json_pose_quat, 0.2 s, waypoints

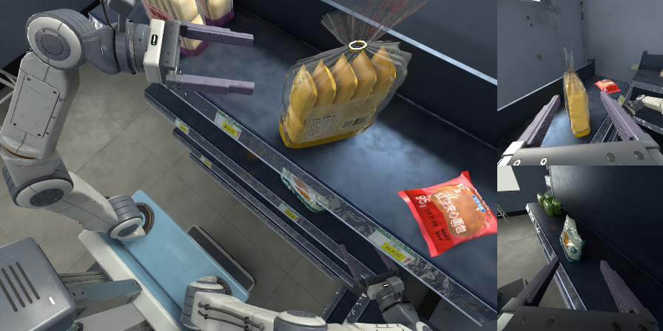R 681 -416 1106, 49 72 -49, 82 -58 -2, 80. L 673 -45 1585, 64 -73 -26, -75 -66 0, 80. Camera 478 -247 1884, 23 28 -93, 65 -76 -7
{"right": {"position": [0.681, -0.416, 1.106], "rotation": [0.242, -0.769, -0.391, -0.445], "gripper": 0.080}, "left": {"position": [0.673, -0.045, 1.585], "rotation": [0.251, 0.722, -0.327, 0.556], "gripper": 0.080}}

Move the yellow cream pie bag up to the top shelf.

{"right": {"position": [0.671, -0.427, 1.112], "rotation": [0.224, -0.775, -0.382, -0.450]}, "left": {"rotation": [0.254, 0.717, -0.326, 0.561]}}
